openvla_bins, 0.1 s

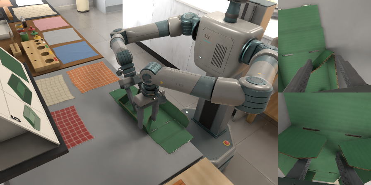R 10 71 1094, 32 93 16, 80 -36 49, 60. L 36 130 956, -4 77 63, -79 36 -49, 66. Base. Camera 1549, 4 -77 -64

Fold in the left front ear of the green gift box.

128 128 128 128 128 128 120 136 123 122 128 128 128 131 128 128 128
